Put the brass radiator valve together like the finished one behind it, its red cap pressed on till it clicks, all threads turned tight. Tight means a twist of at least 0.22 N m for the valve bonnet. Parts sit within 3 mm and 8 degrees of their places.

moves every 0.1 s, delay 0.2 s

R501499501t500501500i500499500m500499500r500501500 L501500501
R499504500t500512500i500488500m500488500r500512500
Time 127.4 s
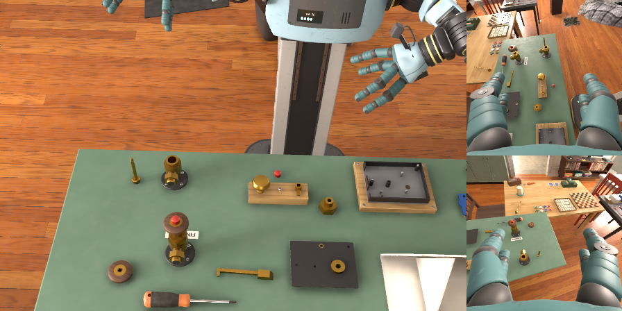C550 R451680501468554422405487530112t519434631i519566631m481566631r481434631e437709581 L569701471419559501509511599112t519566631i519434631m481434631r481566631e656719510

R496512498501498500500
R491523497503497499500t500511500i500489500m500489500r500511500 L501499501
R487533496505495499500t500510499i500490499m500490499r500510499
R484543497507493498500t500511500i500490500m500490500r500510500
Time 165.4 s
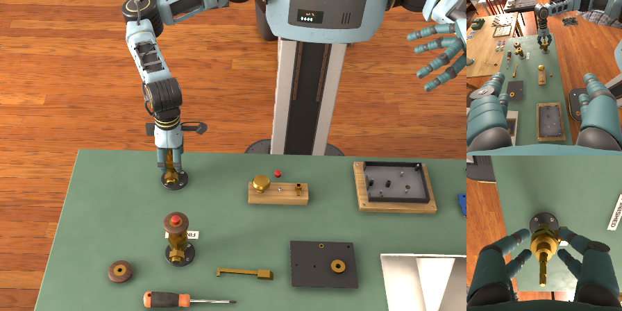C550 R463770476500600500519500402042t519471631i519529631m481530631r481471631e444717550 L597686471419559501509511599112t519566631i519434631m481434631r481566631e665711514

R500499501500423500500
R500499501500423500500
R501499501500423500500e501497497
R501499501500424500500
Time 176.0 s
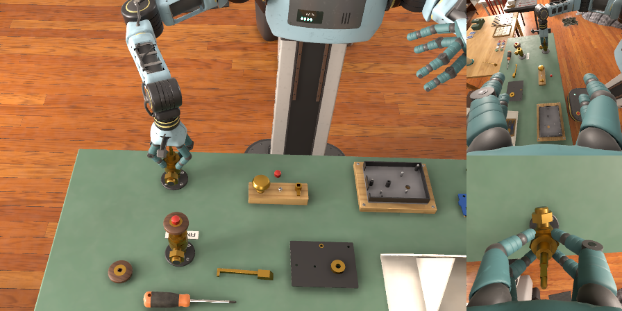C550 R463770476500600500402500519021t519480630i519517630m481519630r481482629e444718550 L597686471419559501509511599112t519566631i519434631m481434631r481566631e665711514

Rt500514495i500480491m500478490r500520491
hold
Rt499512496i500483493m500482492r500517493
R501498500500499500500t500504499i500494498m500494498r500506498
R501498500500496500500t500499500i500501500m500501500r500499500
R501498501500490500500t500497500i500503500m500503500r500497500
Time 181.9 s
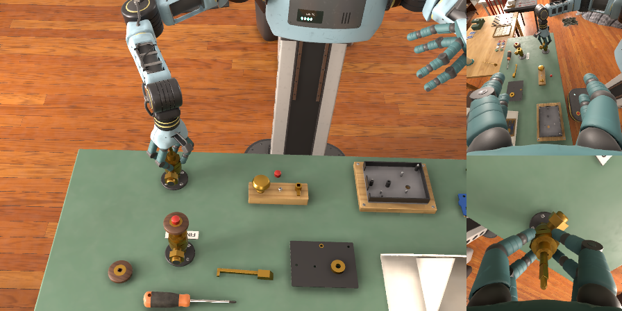C550 R463770476500600500414500450021t519481630i519518630m481519630r481483630e444718550 L597686471419559501509511599112t519566631i519434631m481434631r481566631e665711514

hold
hold
hold
hold
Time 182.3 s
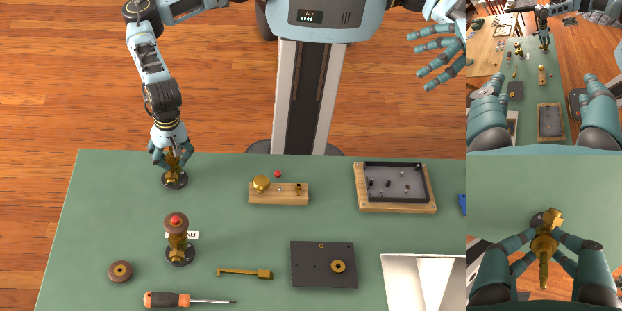C550 R463770476501600501406501466021t519480630i519518630m481519630r481483630e444719550 L597686471419559501509511599112t519566631i519434631m481434631r481566631e665711514

R501498500500506500500
R501498500500510500500e500497499
R501498500499510500500
Rt499522490i501469483m501466481r501530483
Ri501470483m501465481r501530484
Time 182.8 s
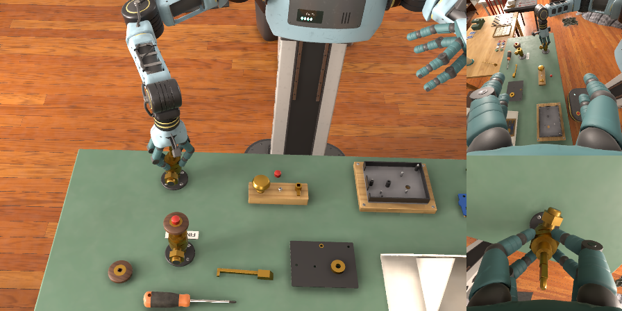C550 R463770476500600501405501470021t519480630i519517630m481520630r481483630e444718550 L597686471419559501509511599112t519566631i519434631m481434631r481566631e665711514

Ri501470484m501465481r501529484
R501498501500503500500i501470484m501465481r501529484
Ri501470484m501465481r501529484
hold
Rt500518493i501477489m501472487r501523489
Rt500506498i500492497m500490497r500508497
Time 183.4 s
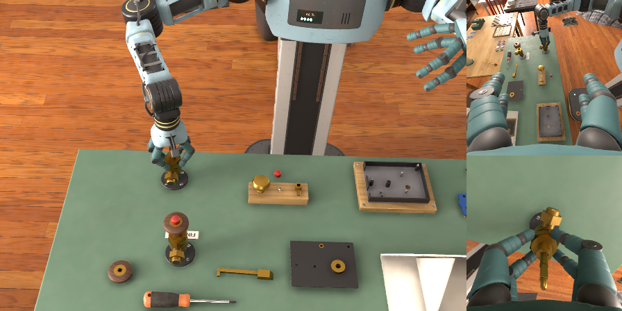C550 R463770476500600500404500473022t518479630i519517630m481521630r481483630e444718550 L597686471419559501509511599112t519566631i519434631m481434631r481566631e665711514

R501497501t500499500i500501500m500501500r500499500
Rt500497500i500503500m500503500r500497500
Rt500495500i500505500m500504500r500495500
Rt500493500i500509500m500506500r500490500
Rt500495501i500511501m500506500r500489501
Ri500507501m500504500r500493501
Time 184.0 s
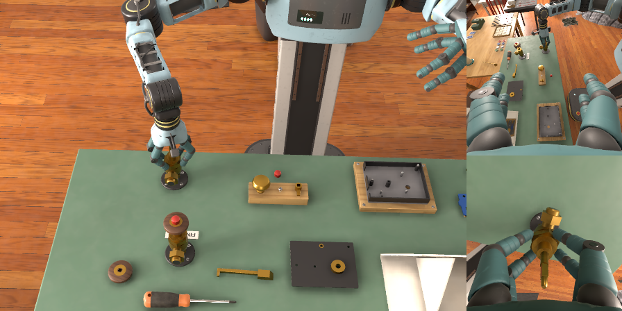C550 R463770476500600500403500475030t518475630i519521630m481525631r481479630e444718550 L597686471419559501509511599112t519566631i519434631m481434631r481566631e665711514

Rt501499501i500503501
hold
hold
R501490501
R501480501499500500500
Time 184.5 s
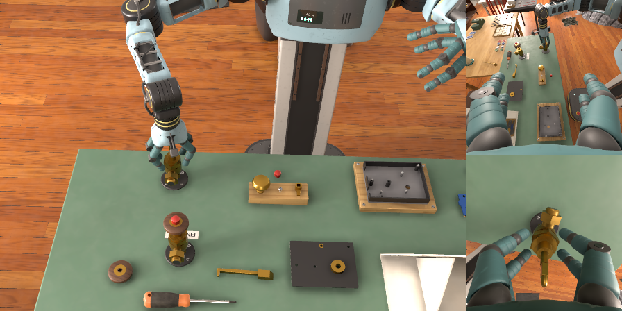C550 R463770476500600500403500475042t519471631i519529631m481529631r481471631e444718550 L597686471419559501509511599112t519566631i519434631m481434631r481566631e665711514

R501468501494500502500
R501462502488500505500
R500461503482500507500
R501463503479500509500
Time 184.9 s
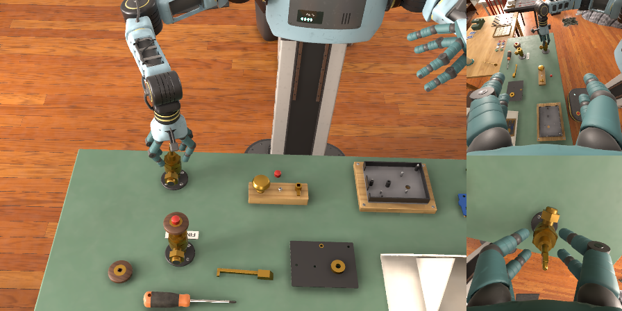C550 R463762476499600496403498475042t519471631i519529631m481529631r481471631e443716552 L597686471419559501509510599112t519566631i519434631m481434631r481566631e665711514

R501465503478500509500
R502466503478500509500
R502465503478500508500
R502466503480500507500
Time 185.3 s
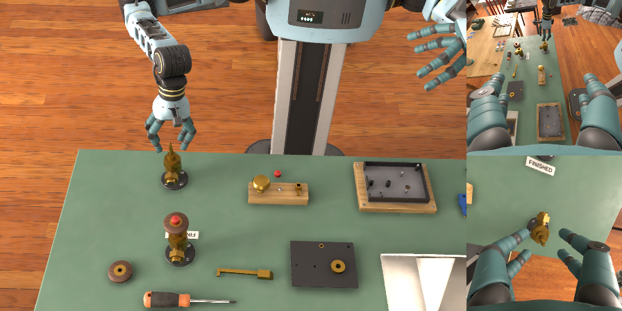C550 R463751476489596474404482478042t519471631i519529631m481529631r481471631e440712560 L597686471419559501509511599112t519566631i519434631m481434631r481566631e665711514

R501474503486500505500
R501484502492500503500
hold
hold
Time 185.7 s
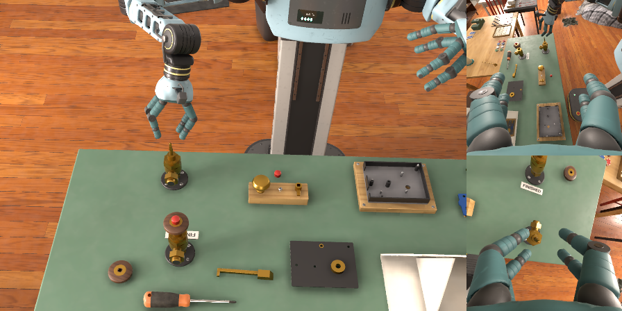C550 R463743476482589458406473482042t519471631i519529631m481529631r481471631e438710566 L597686471419559501509511599112t519566631i519434631m481434631r481566631e665711514

hold
hold
hold
B501494500
B504483500
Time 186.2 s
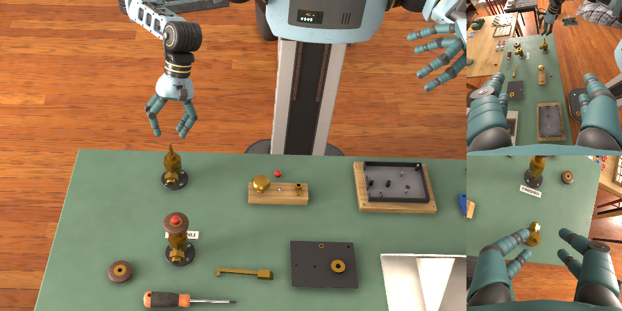C550 R464742476482588457406472482042t519471631i519529631m481529631r481471631e438710566 L597686471419559501509511599112t519566631i519434631m481434631r481566631e665711514

B507470500
B510459500
B512449500
B514442501
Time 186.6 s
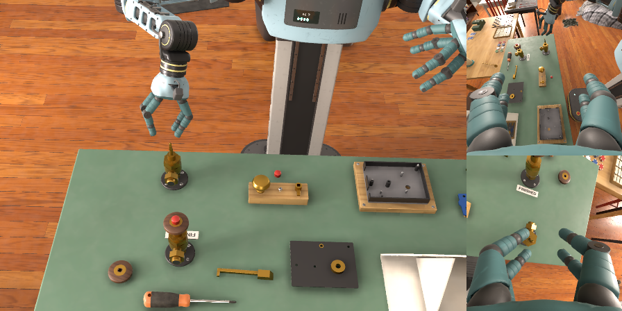C550 R456742475482588457406472482042t519471631i519529631m481529631r481471631e427710565 L590686470419559501509511599112t519566631i519434631m481434631r481566631e654711513

B515439501
B515438500
B515439500
B514443500
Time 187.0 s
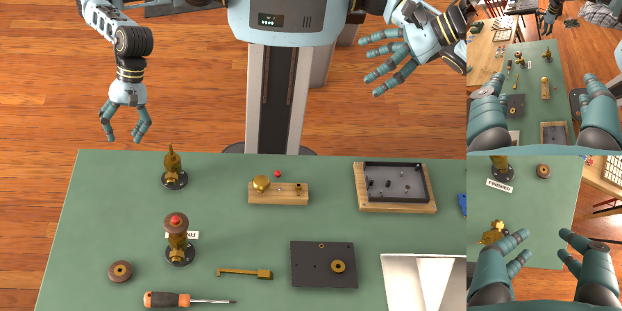C550 R431742471482588457406472482042t519471631i519529631m481529631r481471631e402710560 L564686466419559501509511599112t519566631i519434631m481434631r481566631e629711509

B512449500
B510458500
B507469500
B505481500
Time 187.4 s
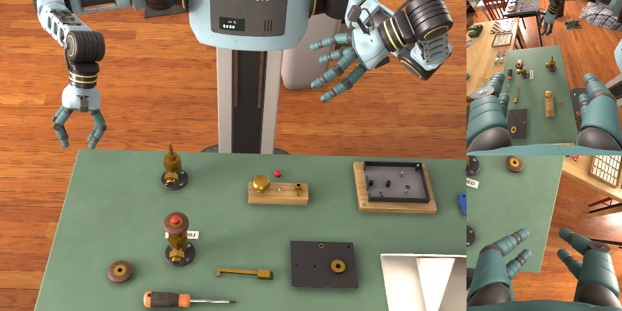C550 R407743467483589457406472482042t519471631i519529631m481529631r481471631e380710557 L540686462419559501509510599112t519566631i519434631m481434631r481566631e607711506

hold
hold
hold
hold
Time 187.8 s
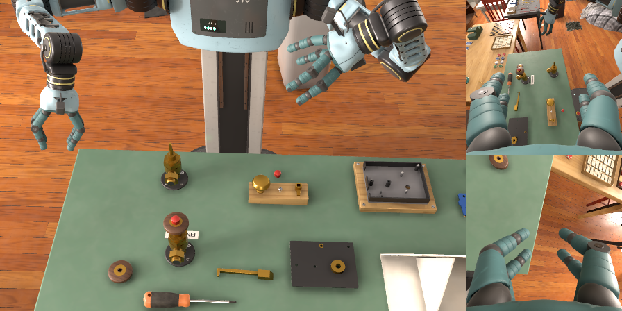C550 R400742466482588457406472482042t519471631i519529631m481529631r481471631e375710556 L533686461419559501509511599112t519566631i519434631m481434631r481566631e602711505

hold
hold
hold
hold
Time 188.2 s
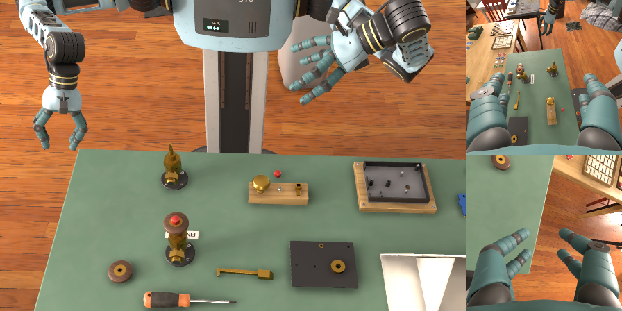C550 R401742466482588457406472482042t519471631i519529631m481529631r481471631e375710556 L534686461419559501509511599112t519566631i519434631m481434631r481566631e602711505

hold
hold
hold
R506502493500501499500t500497500i500503500m500503500r500498500
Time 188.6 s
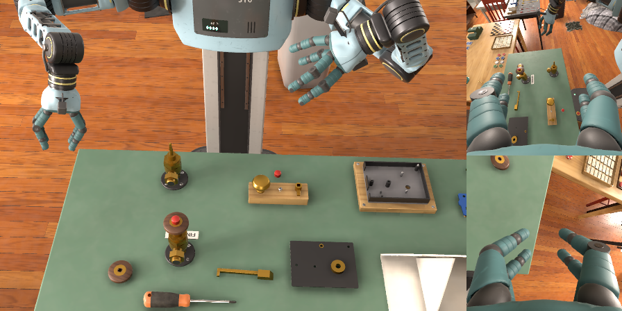C550 R401742466482588457406472482042t519471631i519529631m481529631r481471631e375710556 L534686461419559501509511599112t519566631i519434631m481434631r481566631e602711505

R513505483499501498500t500486500i500515500m500515500r500486500
R523508471499502497500t500483500i500518500m500518500r500482500
R530511461498503495500r500485500
R537514454497505494500m500508500
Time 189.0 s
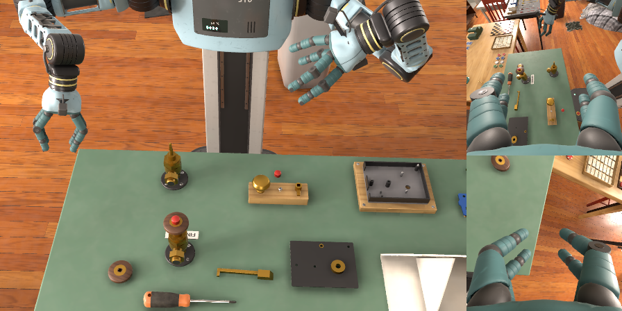C550 R403743463483589457405473482056t519463631i519536632m481536631r481465631e376711551 L534686461419559501509511599112t519566631i519434631m481434631r481566631e602711505

R541517449496506492500
R544520447495506491500
R545522445495507491500
R544525445495507490500e537514453
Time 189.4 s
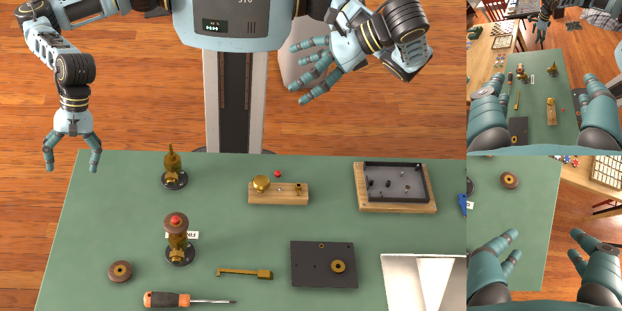C550 R413748449487589456403479488077t519454631i519547631m481547631r481454631e383716536 L534686461419559501509511599112t519566631i519434631m481434631r481566631e602711505

R543528445495507490500
R540532446495507490500
R537536447495506491500
R530539451495506492500
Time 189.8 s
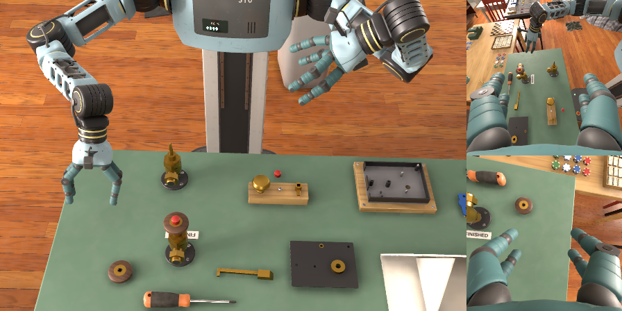C550 R426756431492588453401489496077t519454631i519547631m481547631r481454631e394721522 L534686461419559501509511599112t519566631i519434631m481434631r481566631e602711505

R523542456496505493500
R515540465496504495500
R508535474
R503524484
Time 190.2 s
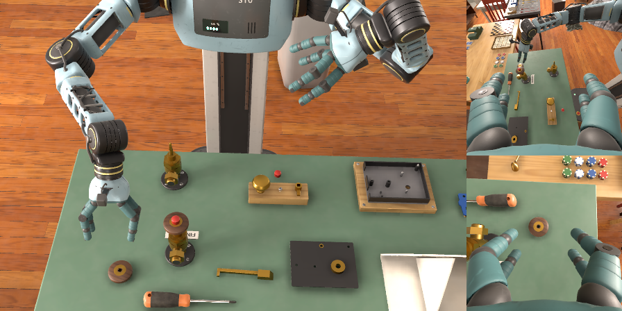C550 R435768416497587450400497502077t519454631i519547631m481547631r481454631e407726513 L534686461419559501509511599112t519566631i519434631m481434631r481566631e602711505

R501514492498501499500
hold
hold
hold
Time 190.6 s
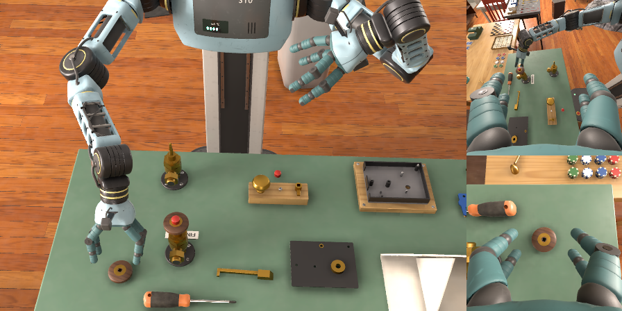C550 R437775410497586449400499504077t519454631i519547631m481547631r481454631e412728511 L534686461419559501509511599112t519566631i519434631m481434631r481566631e602711505

hold
hold
R499499502
R498499502
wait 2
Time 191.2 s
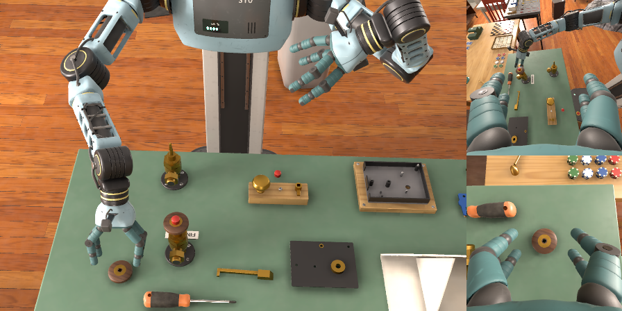C550 R436775410498585448400500504077t519454631i519547631m481547631r481454631e411728511 L534686461419559501509511599112t519566631i519434631m481434631r481566631e602711505

hold
hold
R500505497t500505500i500496500m500495500r500505500
R501510493501499500500
R501517490t500505500i500496500m500495500
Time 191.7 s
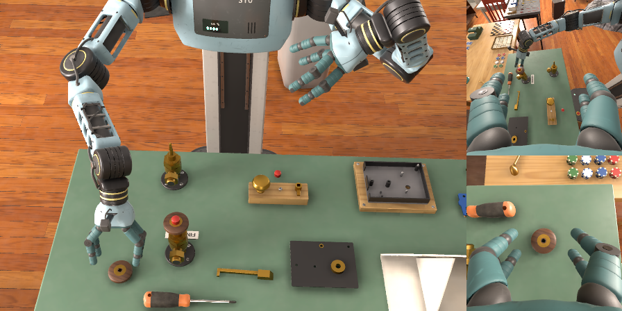C550 R436776410498585448400500504076t519454631i519547631m481546631r481454631e412728511 L534686461419559501509511599112t519566631i519434631m481434631r481566631e602711505

R501521488i500496500m500496500r500503500
R500521489t500506500i500492500m500491500r500509500
R499518490t500501500i500497500m500499500r500501500
R499512494i500499500
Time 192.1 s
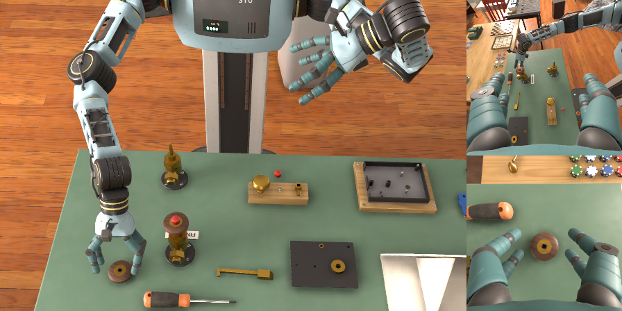C550 R436782406498586449400500503066t519460631i519541631m481540631r481459631e418729509 L534686461419559501509511599112t519566631i519434631m481434631r481566631e602711505

hold
hold
hold
hold
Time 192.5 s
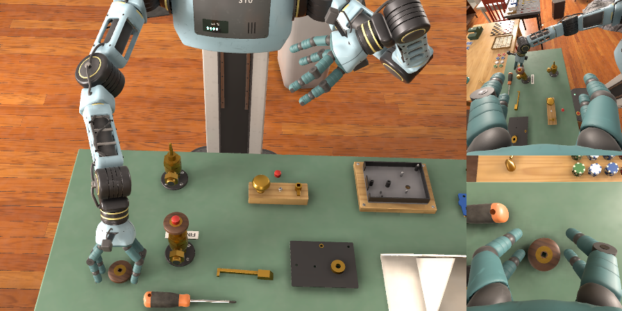C550 R436785404498586449400500503064t519460631i519540631m481540631r481460631e421729507 L534686461419559501509511599112t519566631i519434631m481434631r481566631e602711505

hold
R500500502t500507500i500490500m500489500r500511500
Rt500502500i500497500m500496500r500503500
R500501502t500508499i500489499m500489499r500511499
Rt500505500i500495500m500495500r500505500
R499501502r500505500
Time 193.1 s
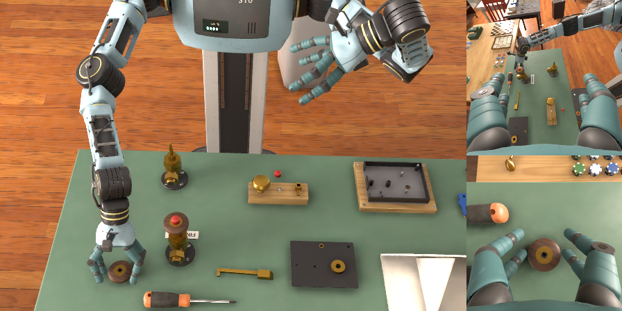C550 R436785404498586449400500503056t519464631i519535631m481535631r481465631e421729507 L534686461419559501509511599112t519566631i519434631m481434631r481566631e602711505

R499501502i500497500m500495500r500505500
Rt500507499i500488498m500486498r500514498
R499499502t500512497i500480494m500477494r500523494
R500490502t500513497i500480494m500476494r500525494
